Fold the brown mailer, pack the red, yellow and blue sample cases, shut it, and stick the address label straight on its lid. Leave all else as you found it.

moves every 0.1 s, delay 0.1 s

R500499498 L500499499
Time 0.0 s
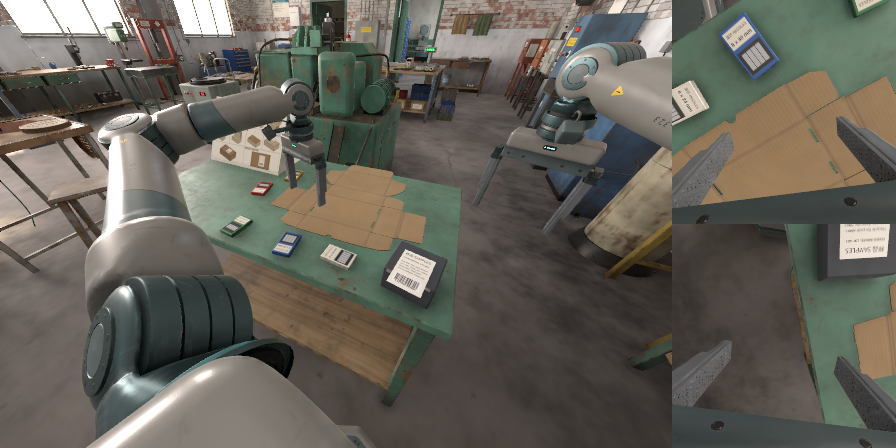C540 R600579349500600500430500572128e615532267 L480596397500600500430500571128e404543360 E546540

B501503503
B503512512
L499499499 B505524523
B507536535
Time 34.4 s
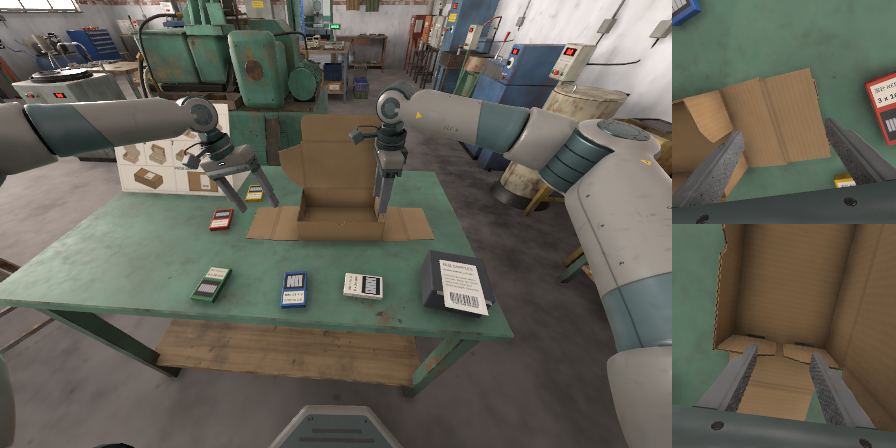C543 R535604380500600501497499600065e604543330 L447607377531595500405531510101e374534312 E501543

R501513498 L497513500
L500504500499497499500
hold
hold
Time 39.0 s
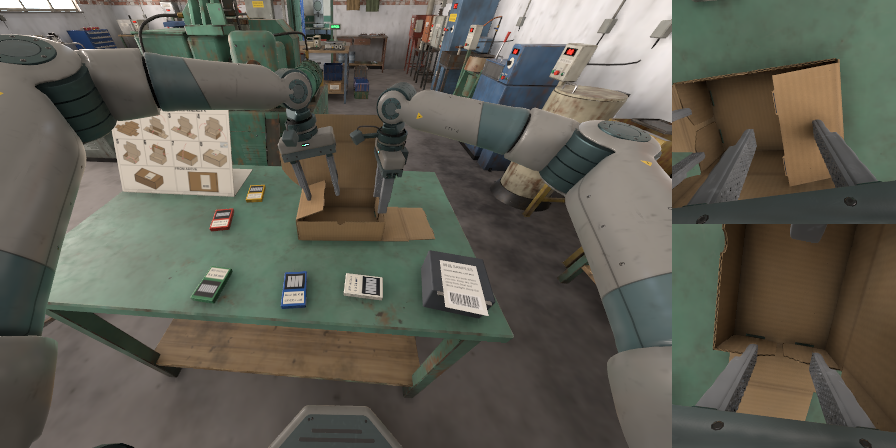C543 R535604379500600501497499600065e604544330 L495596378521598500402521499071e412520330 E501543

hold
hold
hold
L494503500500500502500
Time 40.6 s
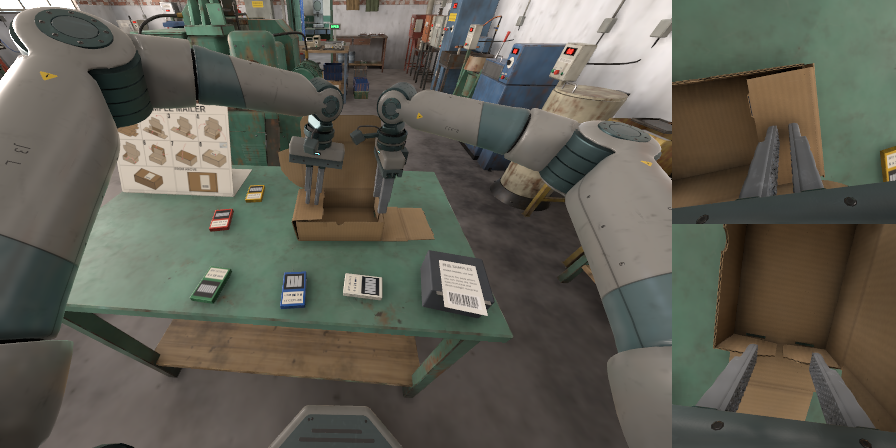C543 R535604379499600501497499600065e604544330 L484601378485599500401485499013e427514331 E501543

L486503500500500489532
L491507500500500484500
L496509500500500480510
L500511500500500481500e459522494
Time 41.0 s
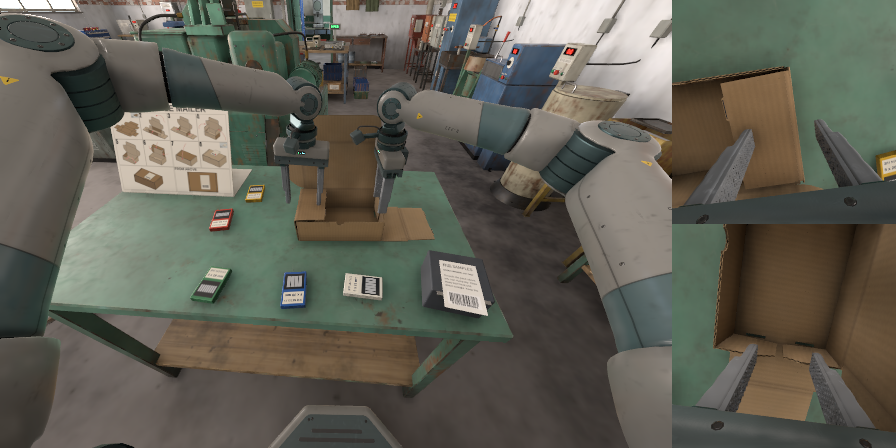C543 R535604379500600501497499600065e604544330 L479602378497600500400497499085e411518329 E501543

L505512500500500483500e470520496
L508512500500500488500
L509513500500500492484
L506512499500500498500
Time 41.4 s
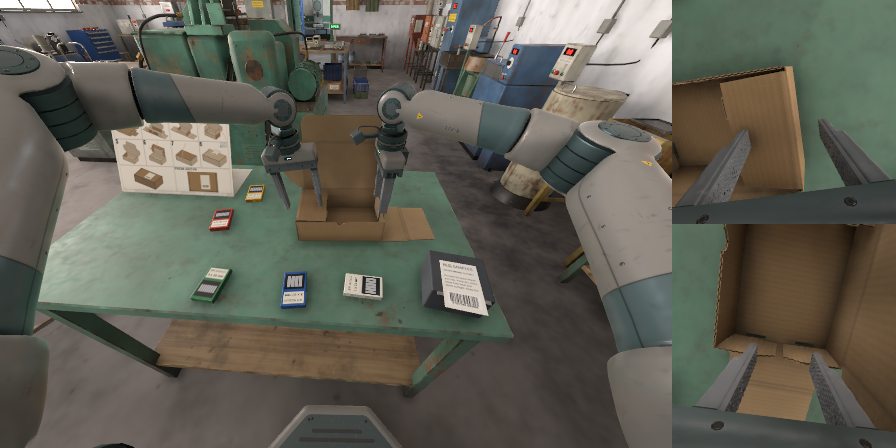C543 R535604379500600501497499600065e605544330 L480605378516599500401516500085e403523328 E501543

L503513499500500502473
L500512499500500507500
L497512500500500511488
L495511500500500515500
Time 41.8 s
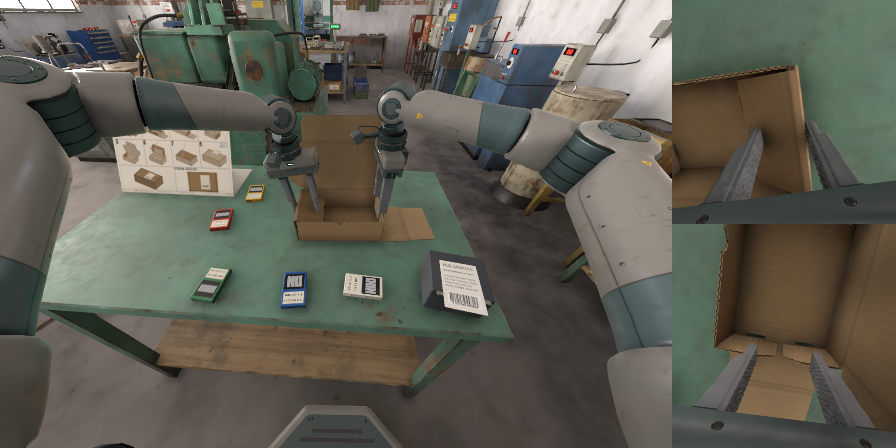C543 R535604379500600501497499600065e604544330 L481608378515599500401515499053e404524328 E501543

L495508500500500517490
L493505500500500511491
L495503500500500504490
L494502500500500498500
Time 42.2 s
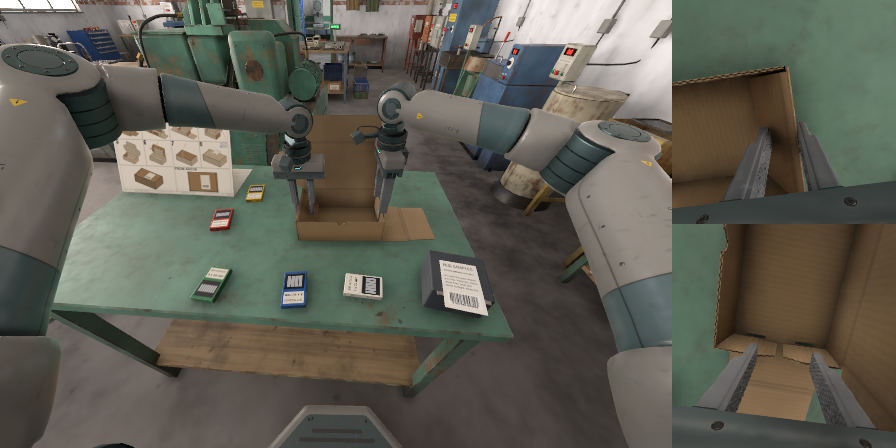C543 R535604379500600501497499600065e604544330 L479611378499600500400499500032e413522331 E501543

L493500500500500495468
L495499500500500495500
L496497500
L499498500500500498500
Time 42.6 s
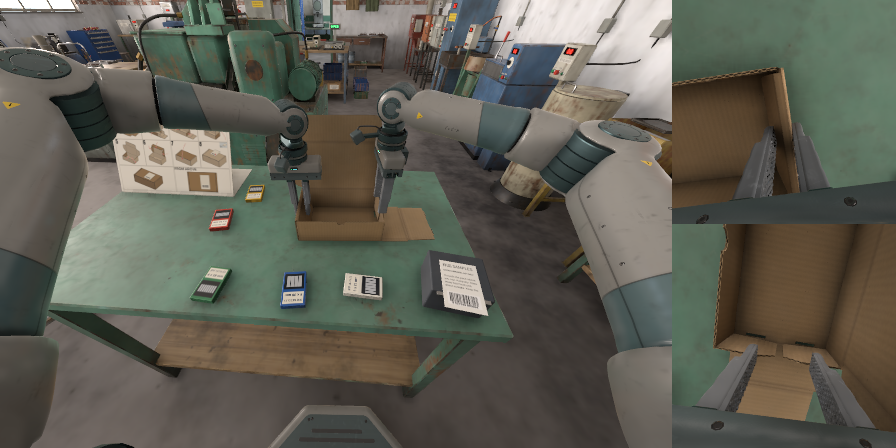C543 R535604379500600501497499600065e604544330 L478611378504600500400504500018e408523329 E501543

hold
hold
hold
hold
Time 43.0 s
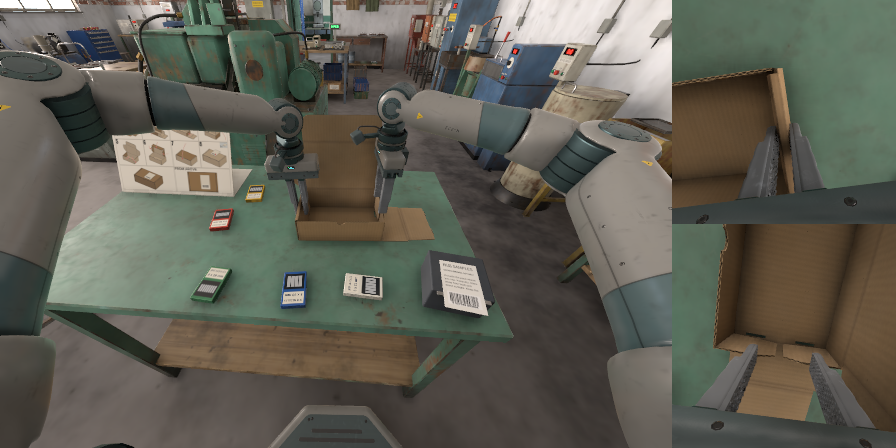C543 R535604379500600501497499600065e604544330 L477611378505600500400505500015e407524329 E501543

hold
L501500501503500504500e508492500
L501500502506500506509
L500500506513500506500
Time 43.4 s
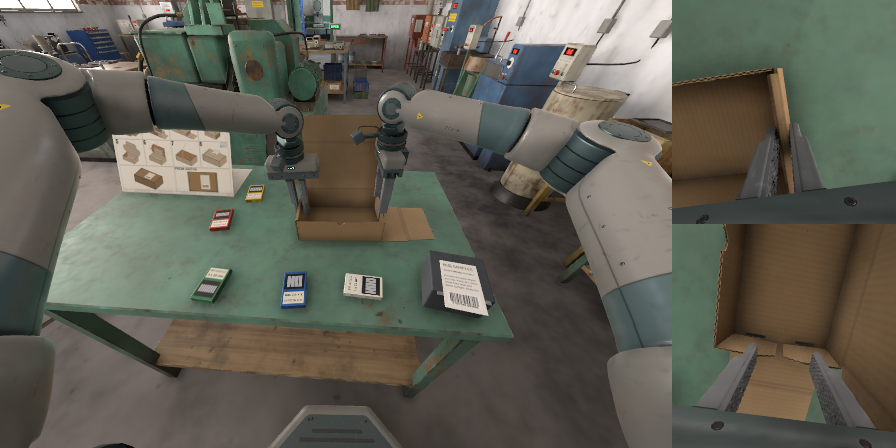C543 R535604379500600501497499600065e605544330 L477611378503600502400503499015e409522329 E501543

L500499511519500504510
L500499515523500502500
L499499516524500501500
L500499516524500500500e497488494
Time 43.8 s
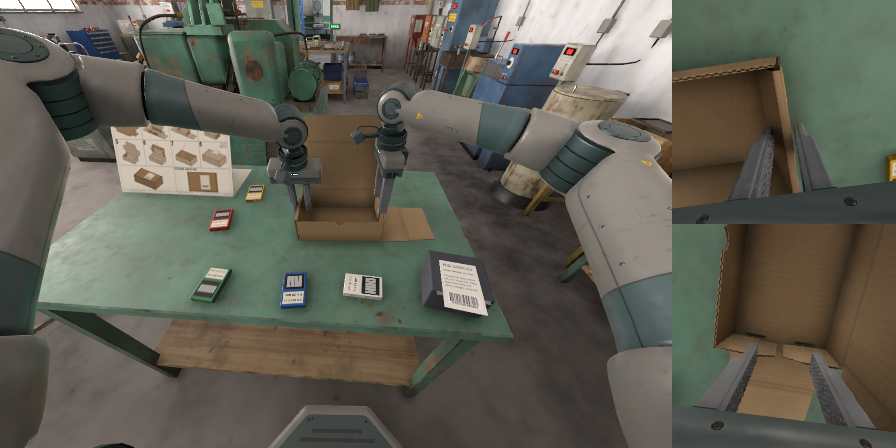C543 R535604379500600501497499600065e604544330 L477611381499598521400499500025e408518328 E501543

L500500516525500500500e498490495
L500501516525500500492e500495498
L500503516525500500500e501502501
L499504516524500500500
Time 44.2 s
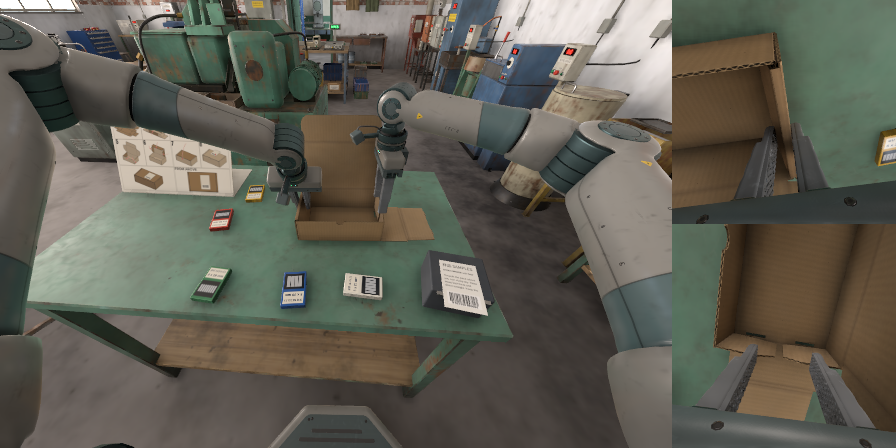C543 R535604380500600501497499600065e604544330 L477611387500587549400500500018e407514326 E501543

L499506517524500500500
L500507518524500500500
L500508518524500501500
L500510514521499501500e501535513
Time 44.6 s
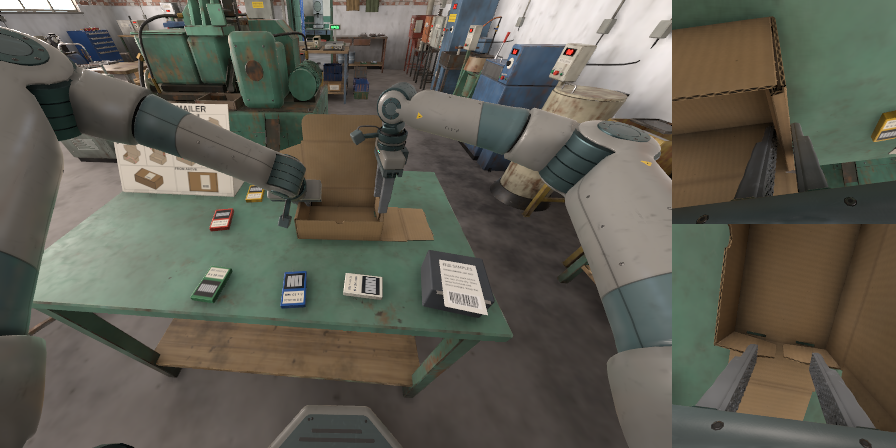C543 R535604380500600501497499600065e604544331 L477612392500571571400500500018e407520328 E501543

L500512509518499500492
L500515505513499500500
L500518504510498501495e504535511
L500519503507498502500
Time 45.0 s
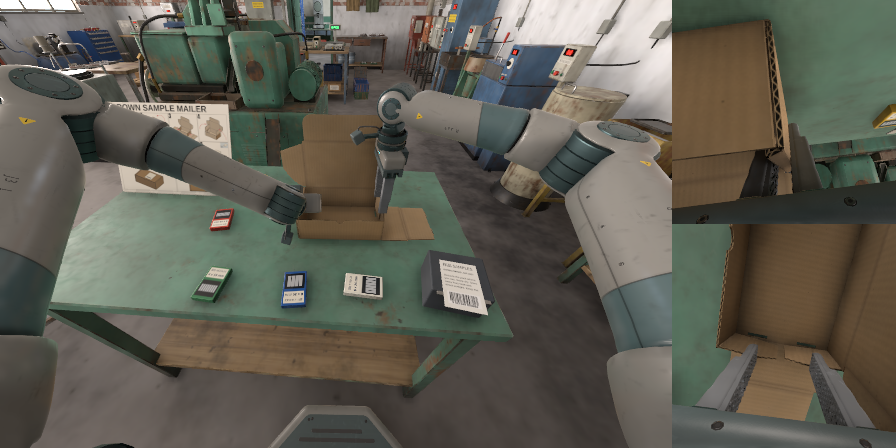C543 R535604380500600501497499600065e604544331 L478613394502557582400502501011e406529331 E501543

L501521501506498502500
L501517501
L501516500504498501495e504526506
L501516500504498501495
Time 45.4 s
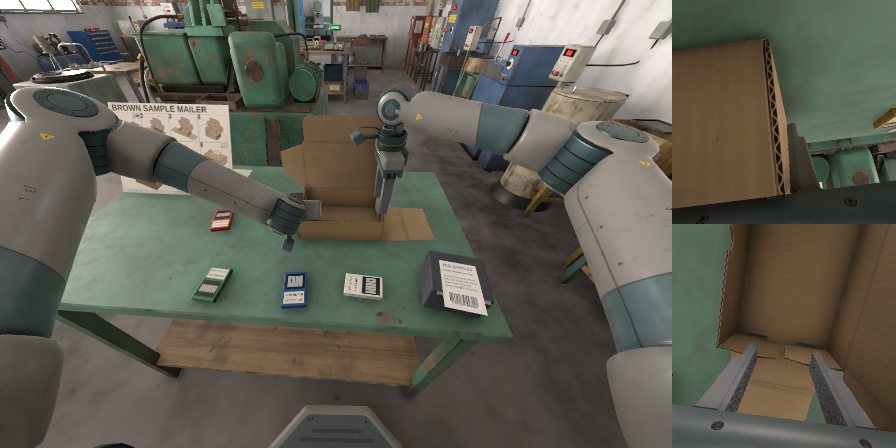C543 R535604380500600500497500600065e604544331 L477616395502555583400501501009e405534332 E501543

L501516500504498501495
L501518500
L501520500503498501507
hold
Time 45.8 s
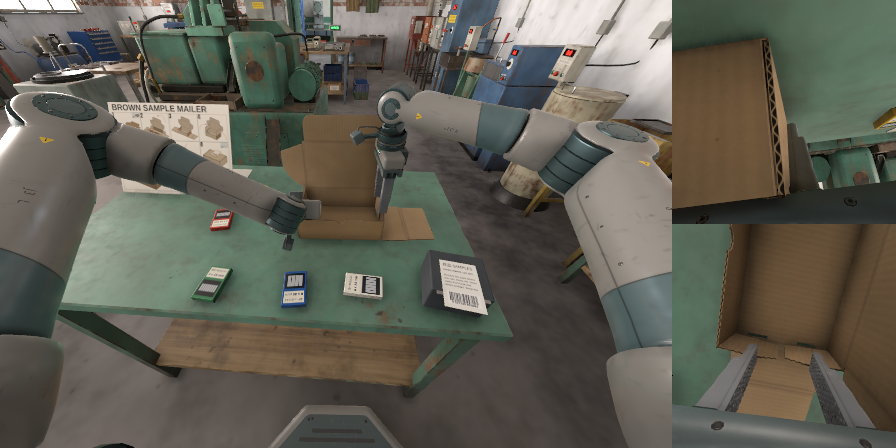C543 R535604380500600501497499600065e604544331 L477616395502555583400501501009e404535332 E501543

L501521500503498501509
hold
hold
L501515502
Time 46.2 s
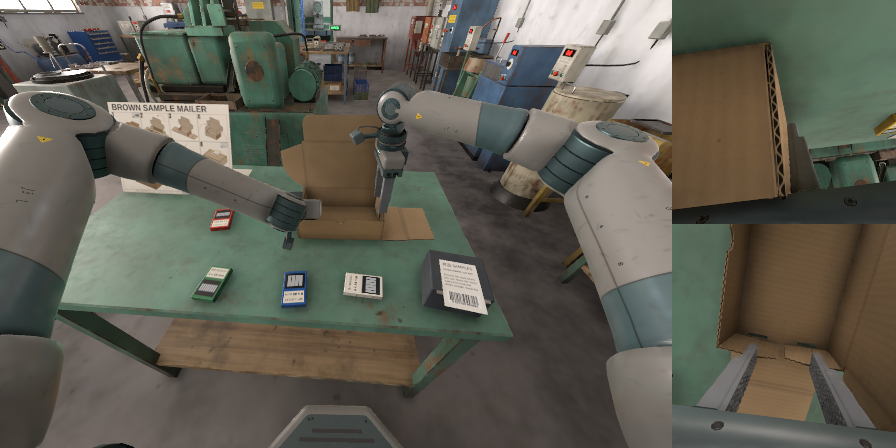C543 R535604380500600500497500600065e604544331 L477617394502559581400501501011e404535332 E501543

hold
hold
hold
hold
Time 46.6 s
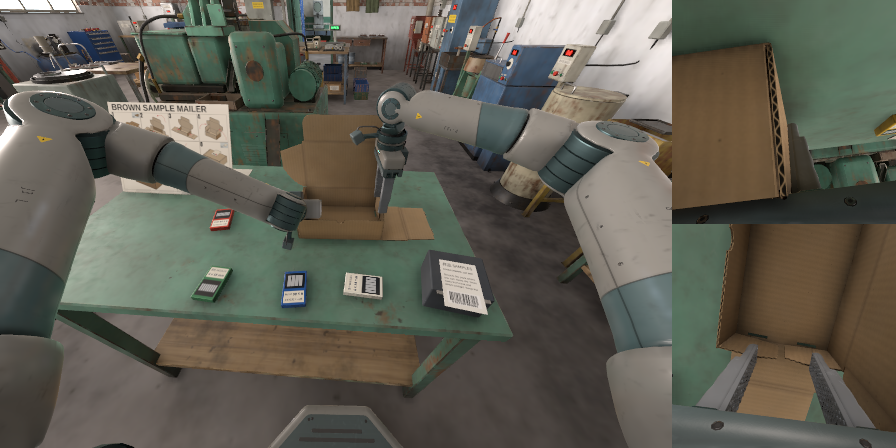C543 R535604380500600500497500600065e604544331 L477617394501559581400501501011e404535332 E501543

R505501499500492501500 L501510502507499501500
R510492498500484502503 L501506501505498501500
R515488498500478503500 L501502501504498502500
R517486498501476504506 L500499500503498502500
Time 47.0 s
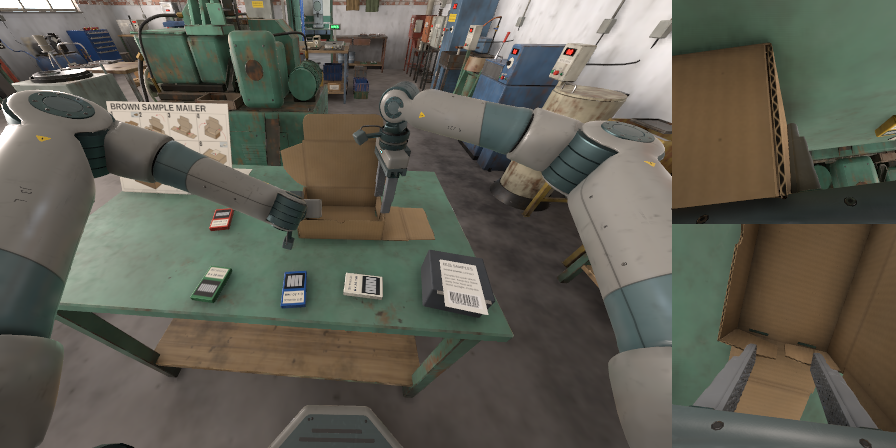C543 R537603379499600500487500599068e605543330 L478617393502559580400501501010e404534331 E501543

R517487497501475504500 L500498500
R518491497502475504506 L500498500503499501490
R518494497502475505500
R518496498502475505505
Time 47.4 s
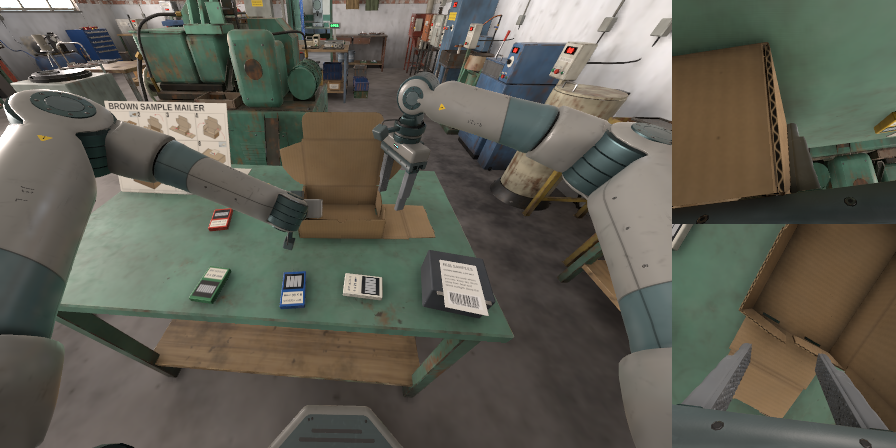C543 R543599378494600501457496590079e613543325 L477616393500558581400500500009e404534331 E501543

R518497498502475505500
R518499498503475505504
R519501498503476505500
R520503498504476505504
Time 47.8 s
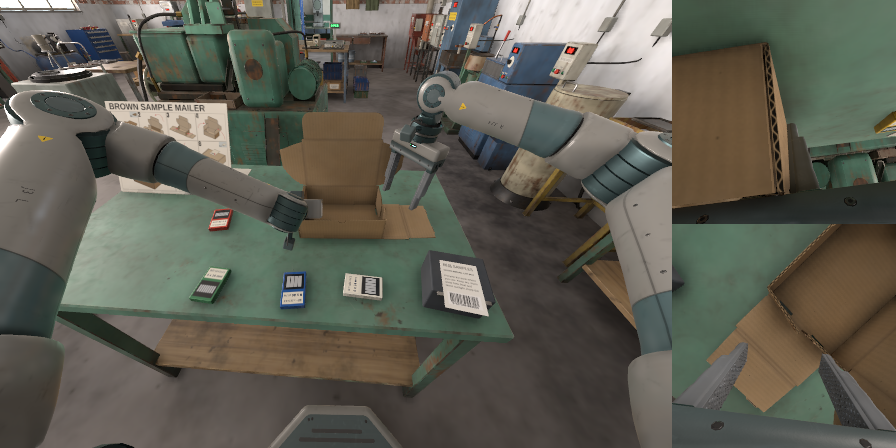C543 R549598378487599501434491574088e620546321 L478616393500558582400501500009e404535331 E501543

R520504499504476505500
R520505499504476505500e518509488
R520506499504476506500e518508487
R521506499505476506504e518510487 Le504502502
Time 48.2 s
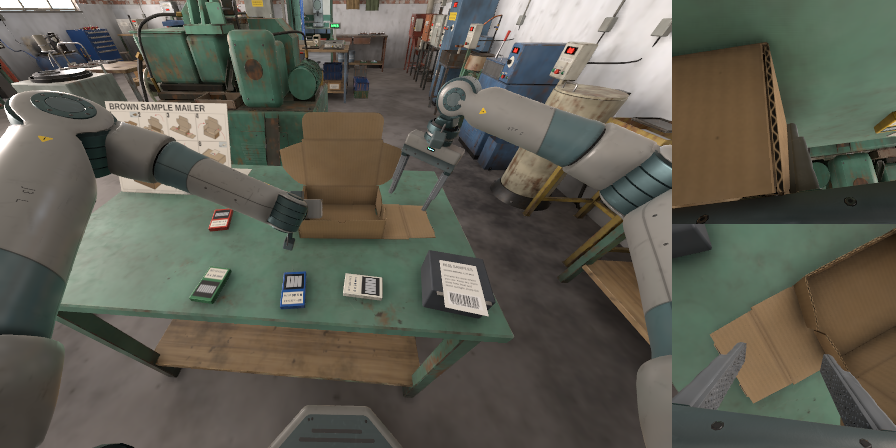C543 R556600378481598501417483553092e627549317 L478616393500558581400500500009e404534331 E501543

R521507499505476506500
R520508499505476506500
R518513499505476506500
R516517499506476506503
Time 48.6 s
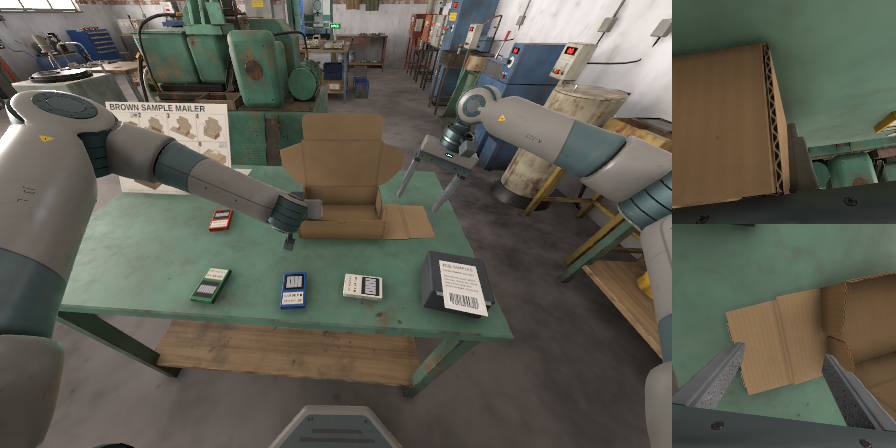C543 R562603378474596500407475528096e633553312 L477616393500558581400500500009e404534331 E501543

R514524499507477507500
R511527499507478507500
R507522499505484505500
hold
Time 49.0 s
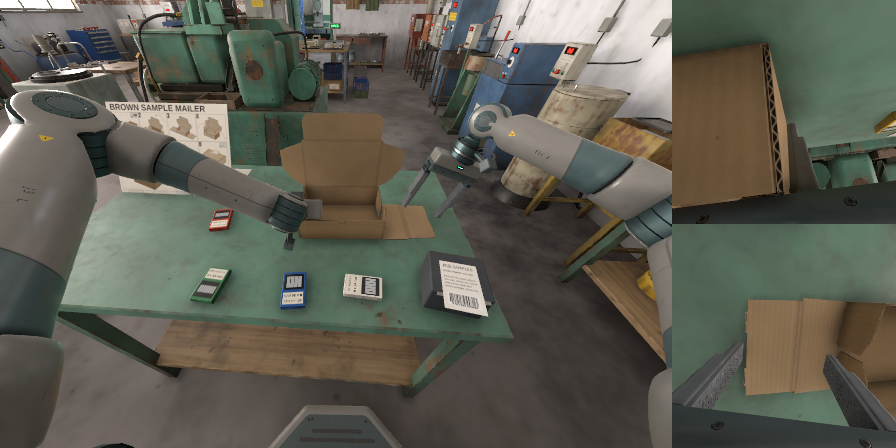C543 R566610378467594500406467505099e636558309 L477616393500558581400500500009e404534331 E501543

hold
hold
hold
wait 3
R498499499
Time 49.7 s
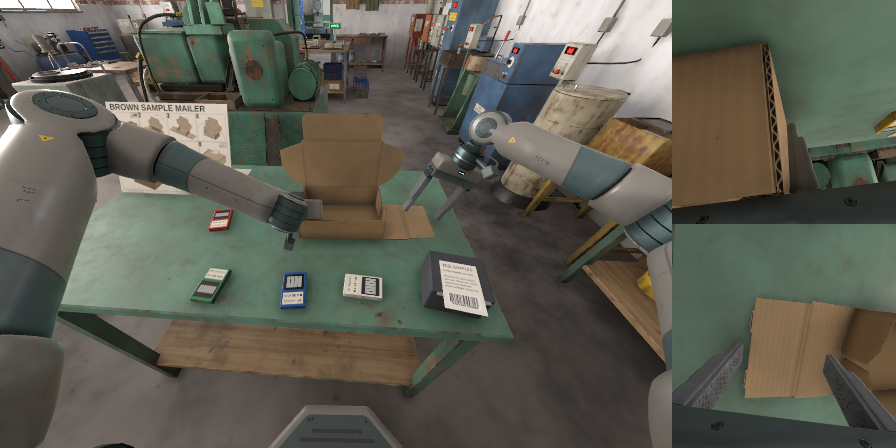C543 R567612378466594500406466499099e637561308 L477616393500558581400500500009e404534331 E501543

hold
hold
hold
R499502501500500502500 L498501500501499498500
R500506503500500504500 L498501500501499496500
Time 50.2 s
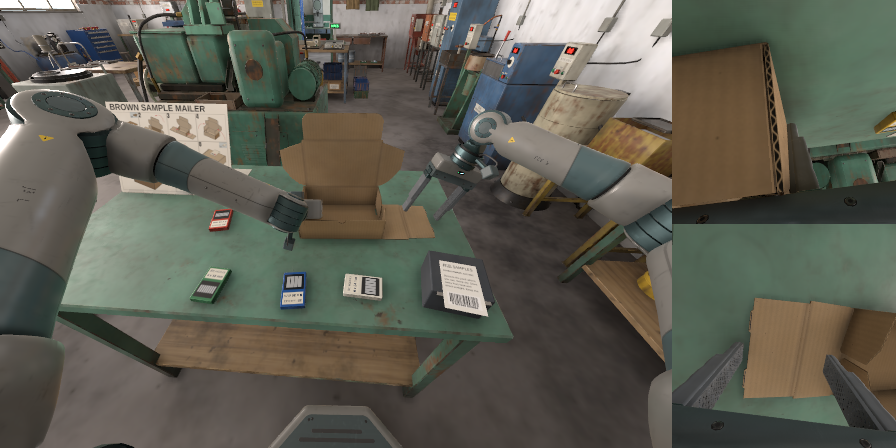C543 R566612378466594500406466499099e637561308 L477617393500558581400501500009e404534331 E501543

R500508504500500505500 L497501500501499494500
R499508504500500506500 L498500500502500494500
R493505502 L498500500502500495500
R488500501500500503500
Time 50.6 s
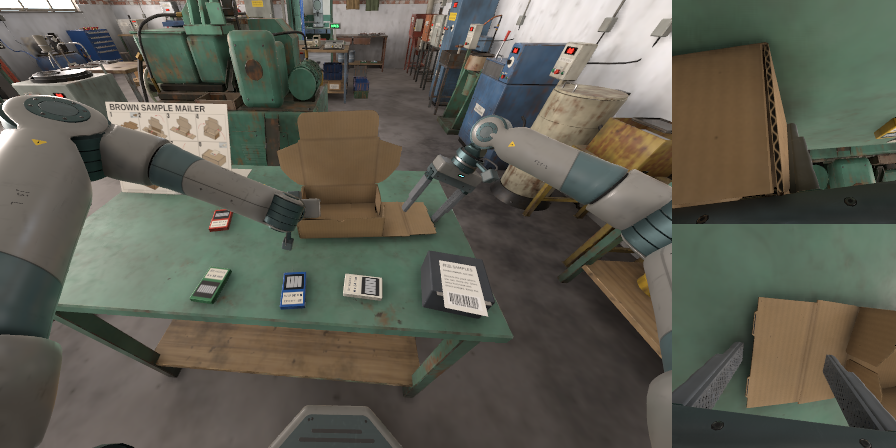C543 R566615379460592499408460500099e637564308 L477617393504558581400507500009e401536330 E501543

R485492500501500504500 L499501500501500501500
R487484500501500505500 L499501500501499504500
R488480499500500506500 L500500500502499506500
R486480499500500505500 L500500500502500506500
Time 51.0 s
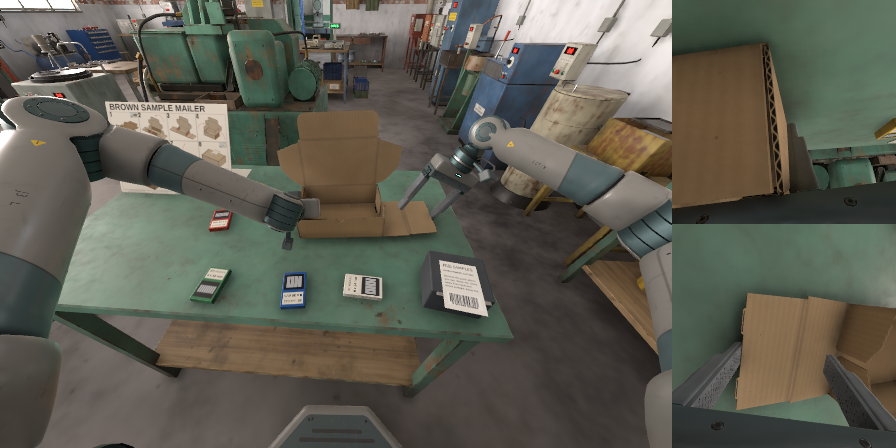C543 R563613379457590500410457499100e637564308 L477617393502559581400505500009e401536330 E501543

R479487499 L500501500502500504500
R473497499500500501492 L500502500
R470507499500500499500 L500503500
R470513499500500498487e485503513 L500504500
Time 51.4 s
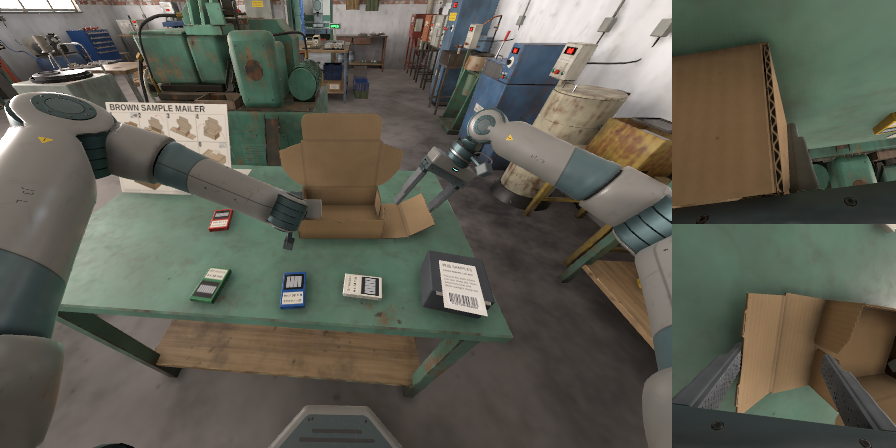C543 R556609380455589500411455500092e634563311 L477617393500559581400500500009e404535331 E501543

R473510499500500497500
R476501499500500496494
R478487499500500496500
R478477499500500496500
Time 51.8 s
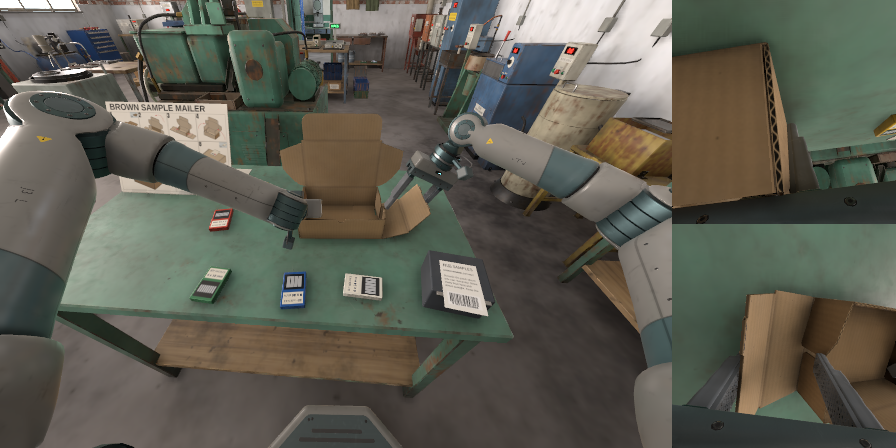C543 R549611379458591500409458500074e631563314 L477617393500560580400500500009e404535331 E501543

R477470500500500496500
R476468499500500496500
R475467500500500495500
R474468499500500495503
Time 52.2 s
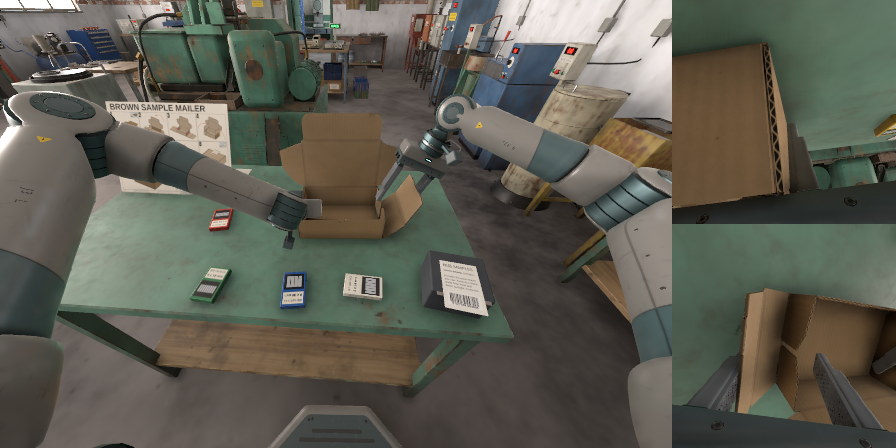C543 R542603379462592500408462500074e626557318 L477617393501560580400501500009e404535331 E501543

R471470499500500494500
R468474499500500493500
R465481499501499492500
R463489500501499493500
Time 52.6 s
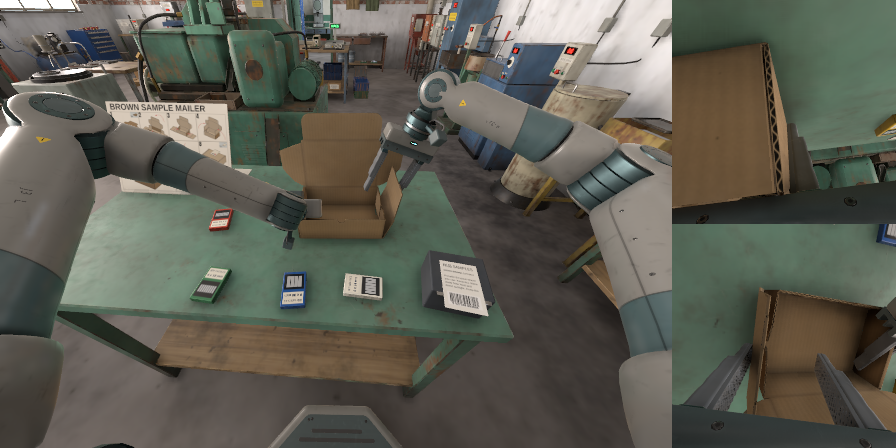C543 R531593379469595499405469500077e614548326 L477617393501560580400501500009e404535331 E501543

R464502499500500493500
R467512499500500493493
R474522499500500494500e472502512
R481525499
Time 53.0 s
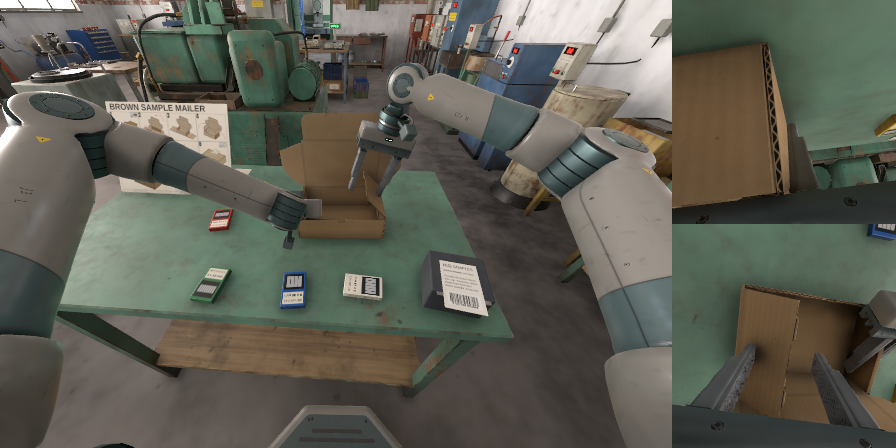C543 R520595379478597500403478499071e603546331 L477617393500560580400500500009e404535331 E501543

R489521499500500498500
hold
hold
hold
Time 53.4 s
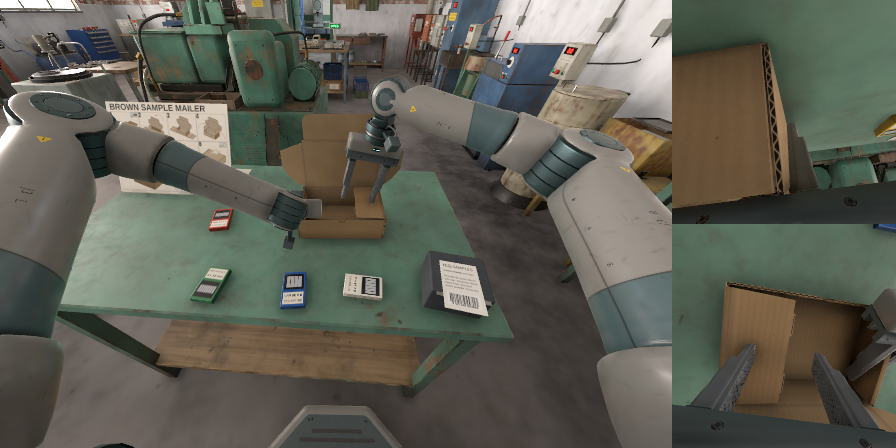C543 R518600379480598500402480499071e600547332 L477617393500560580400500500009e404535331 E501543

hold
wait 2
R507503499500500498500
R515505499500500495493
R521506499500500492500
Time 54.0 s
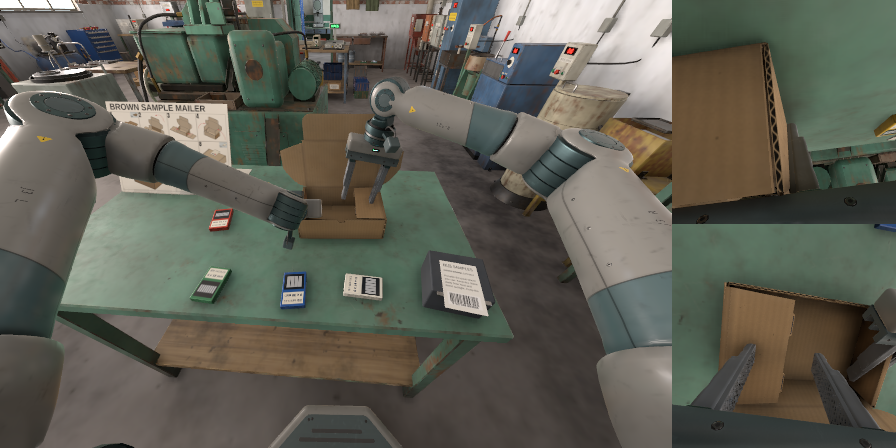C543 R519600379482598500402482499063e600547332 L477617393500560580400500500009e404535331 E501543

R523506499500500490468
R517505499500500486500
R510502499500500482475
R504501499500500479500
